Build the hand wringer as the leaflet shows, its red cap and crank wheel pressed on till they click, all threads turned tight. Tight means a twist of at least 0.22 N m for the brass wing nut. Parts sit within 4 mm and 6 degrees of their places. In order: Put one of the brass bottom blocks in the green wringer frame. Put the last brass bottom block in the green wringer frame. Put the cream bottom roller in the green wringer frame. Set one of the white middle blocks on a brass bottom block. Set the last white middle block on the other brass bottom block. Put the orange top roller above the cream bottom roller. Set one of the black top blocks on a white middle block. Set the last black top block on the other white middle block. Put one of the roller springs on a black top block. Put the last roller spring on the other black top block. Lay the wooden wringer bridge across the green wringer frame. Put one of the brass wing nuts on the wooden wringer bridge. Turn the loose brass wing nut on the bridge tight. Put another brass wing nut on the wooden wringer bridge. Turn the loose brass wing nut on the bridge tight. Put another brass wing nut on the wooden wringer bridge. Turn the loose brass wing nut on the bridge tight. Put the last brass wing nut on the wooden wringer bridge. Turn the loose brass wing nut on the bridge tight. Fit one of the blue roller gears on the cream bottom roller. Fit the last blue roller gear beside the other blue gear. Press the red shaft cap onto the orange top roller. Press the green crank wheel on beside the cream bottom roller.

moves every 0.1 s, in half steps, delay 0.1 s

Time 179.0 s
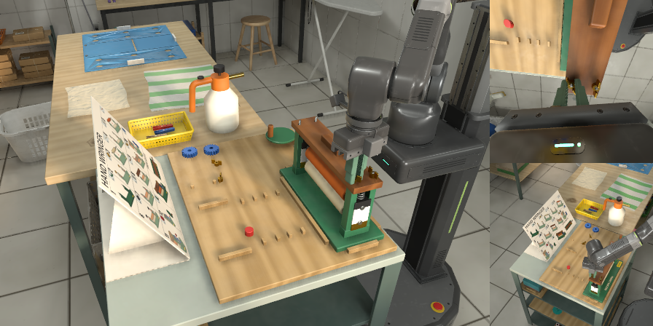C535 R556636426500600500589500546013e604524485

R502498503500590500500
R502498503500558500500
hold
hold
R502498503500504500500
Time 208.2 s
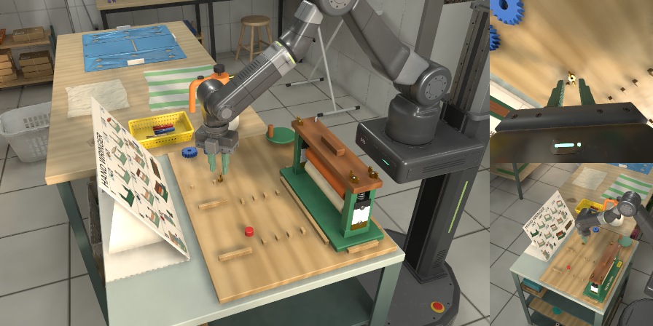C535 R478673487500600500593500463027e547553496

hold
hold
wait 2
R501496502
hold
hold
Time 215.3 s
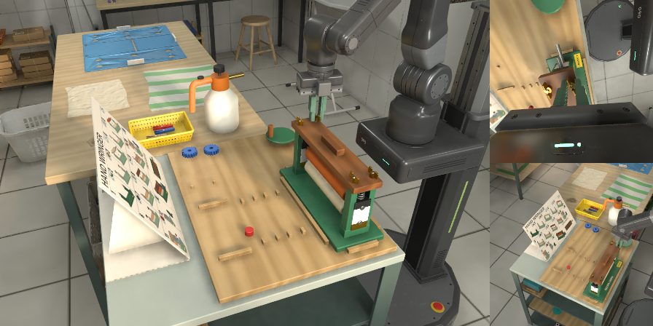C535 R545635494500600500599500514013e611515517

R503500501500508500500
hold
hold
R501502502500500500510
R501502502500500500509
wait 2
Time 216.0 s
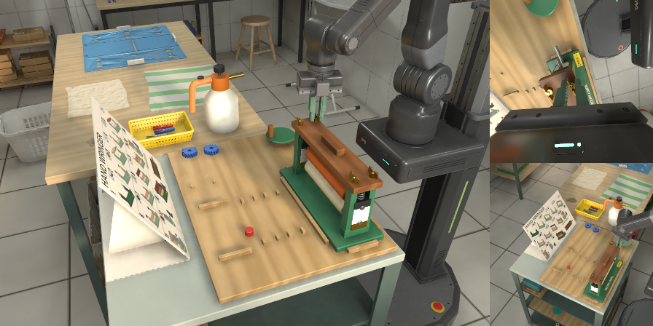C535 R545635494500600500600500506013e611515517

R500500500
hold
R502490499500496500500
R502476499500490500500
R503470501500484500500
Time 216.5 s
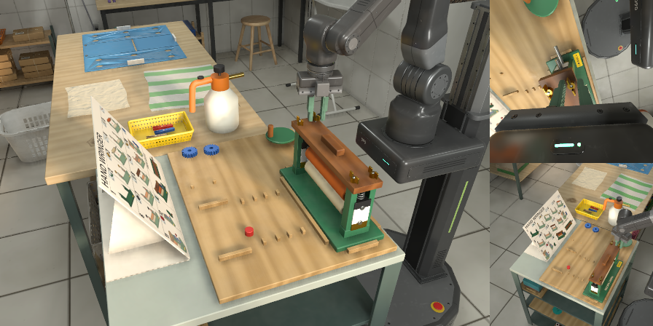C535 R545635494500600500600500506022e611515517

R505474504500476500500
R511482507500472500500
R522492510500472500500
R523500507500478500500
R514502504500488500500
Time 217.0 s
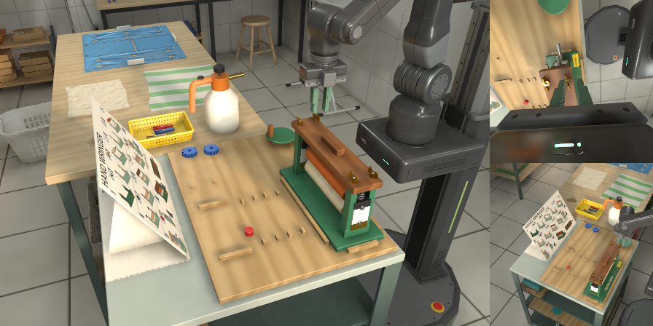C535 R547629495500600500597500526022e617514521

hold
hold
R500498500500502500478
hold
R501500502500500500500
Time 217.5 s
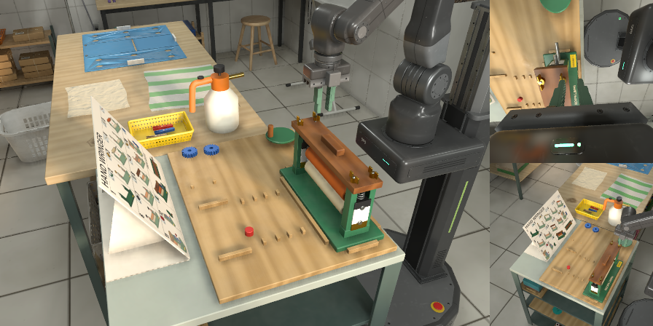C535 R550629496500600500594500533022e618514522

hold
R500500500
hold
R500504500
R501516502
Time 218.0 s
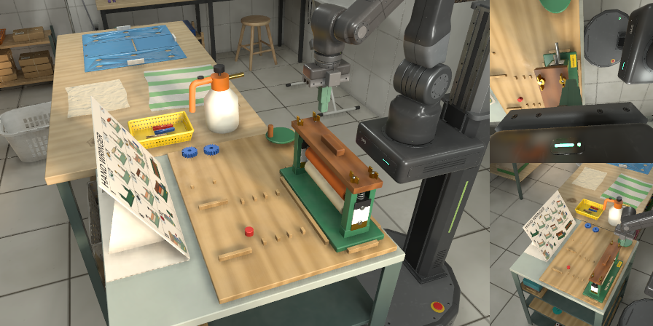C535 R550629496500600500594500533000e618514522

R505518493
R509512476
R502504471
R482502478
R466500485
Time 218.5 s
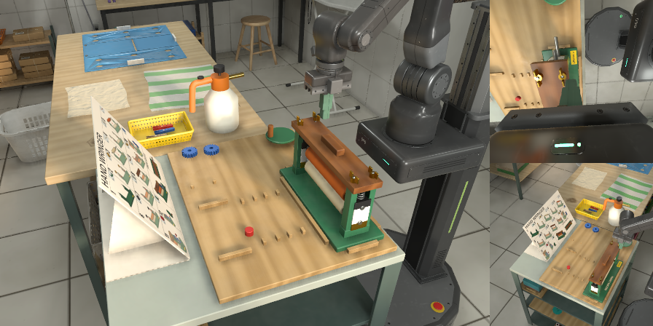C535 R550632492500600500594500533000e615514519

R460500487
R463500496
R476500519
R484498535
R487498540
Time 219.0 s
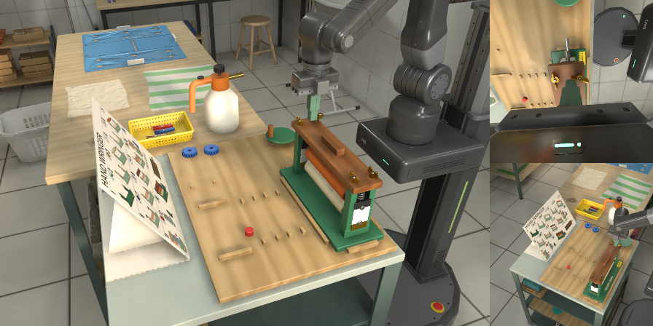C535 R542633491500600500594500533000e609515516

R497500539
R520500526
R535500516
R543498514
R539498503
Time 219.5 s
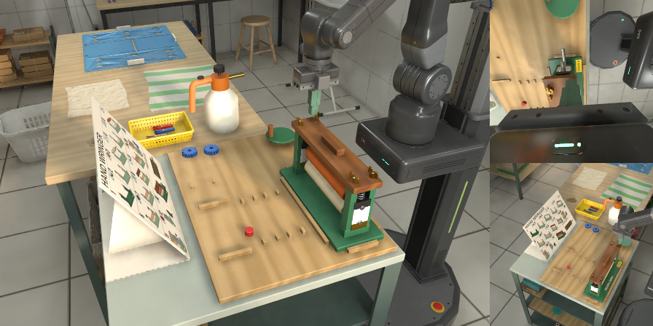C535 R545633499500600500594500533000e612515519

R527498482
R517500467
R513500460
R502500464
R481500476
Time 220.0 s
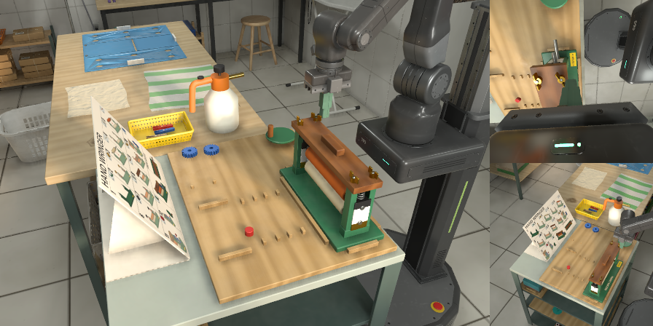C535 R551632493500600500594500533000e616514520

R466500485
R460500487
R463500496
R476500519
R484498535
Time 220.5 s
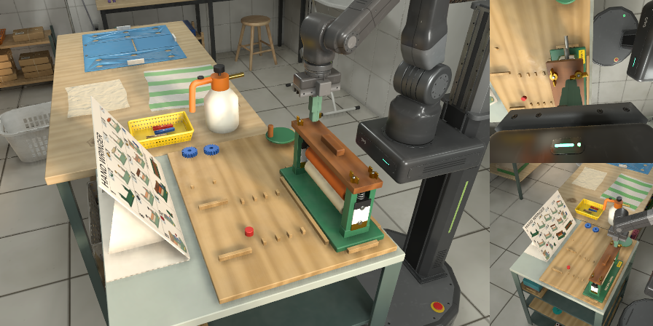C535 R542633490500600500594500533000e610515516

R488498542
R499500538
R520500526
R535498516
R541498515
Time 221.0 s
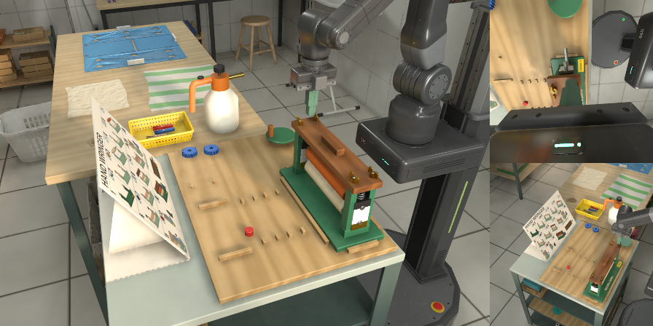C535 R543633498500600499594500533000e610515518

R537498504
R527500482
R517500467
R513500460
R504500463
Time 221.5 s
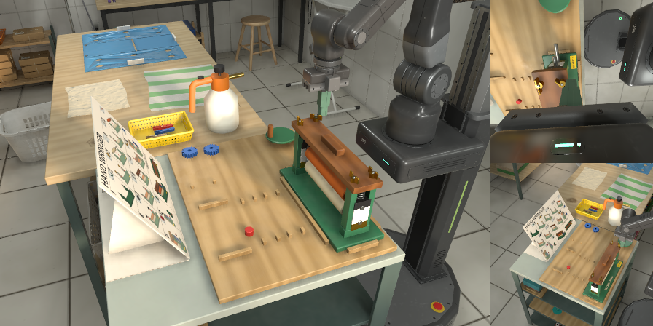C535 R550632496500600500594500533000e616514520

R483500475
R474500487
hold
hold
hold
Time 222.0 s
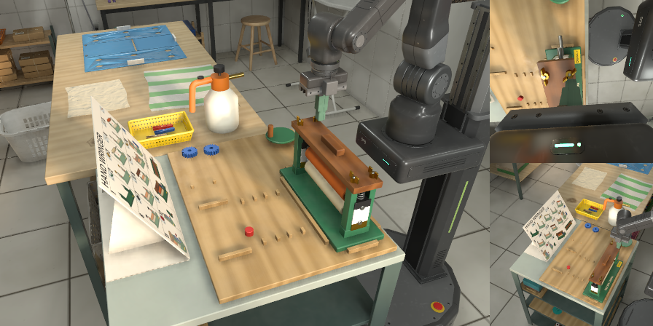C535 R547633490500600500594500533000e613515517

R484500496
R468500493
R469500507
R481498527
R487498540
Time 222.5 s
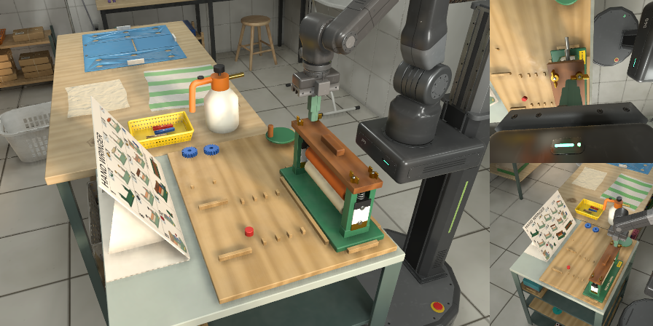C535 R542633491500600500594500533000e609515516

R489498541
R508500530
R528500521
R540500516
R542498512
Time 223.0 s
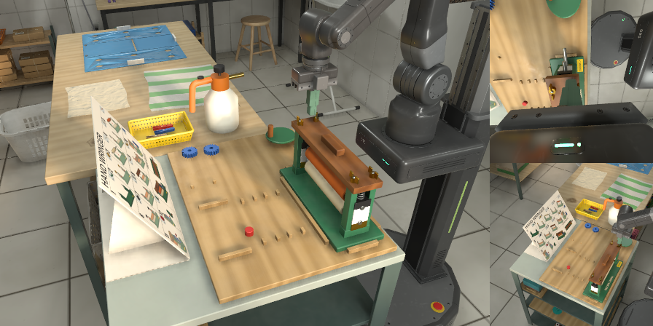C535 R544633498500600500594500533000e611515519

R533498492
R521500472
R514500461
R510500462
R493500472
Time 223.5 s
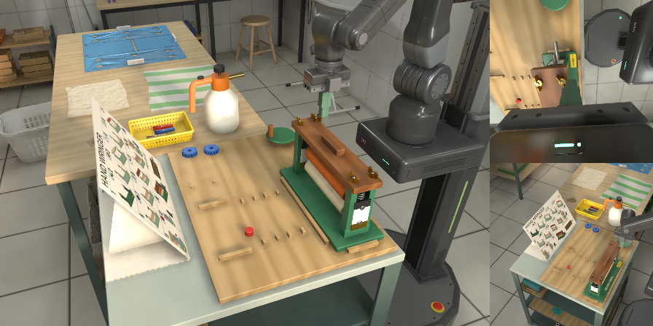C535 R550632494500600500594500533000e616514520

R473500481
R461500486
R458500488
R469500507
R482498529
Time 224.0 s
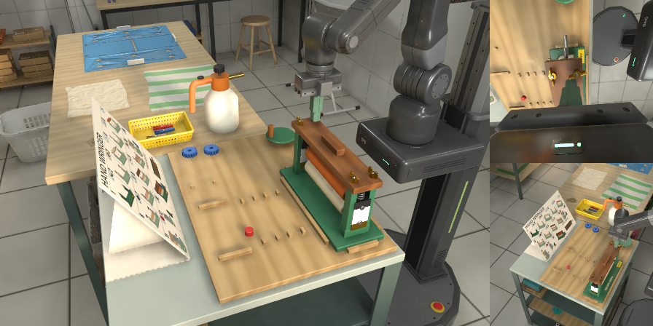C535 R543633489500600500594500533000e610515516

R487498540
R489498541
R509500532
R530500520
R540500516
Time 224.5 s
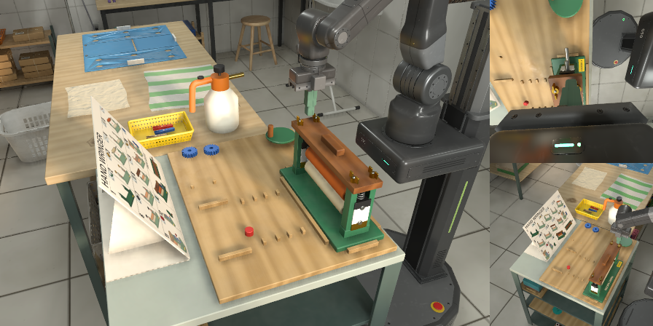C535 R542633498500600499594500533000e610515518

R542500512
R530498496
R518496480
R508488482
R501478490500498500500
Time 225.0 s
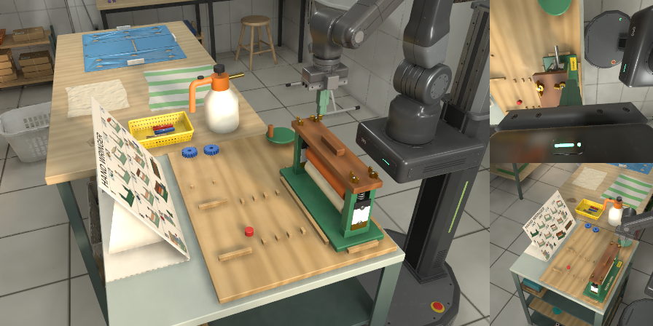C535 R549632497500600500594500533000e616514521

R494480494500486500500
R486490492499472498532
R481498491499466498500
R483500491500468500500
R490500494500480500500
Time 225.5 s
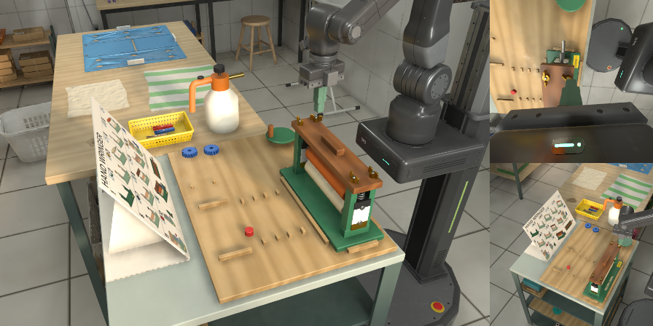C535 R546629495501600500586500551000e616514520

hold
hold
hold
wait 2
R501508502
R501516502
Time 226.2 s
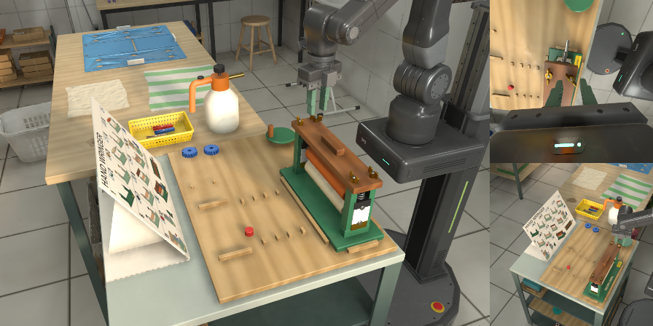C535 R545629494501600500583500556032e614514519

R500520500
R500520500501500502500
R500520500
R503518501
R501510502
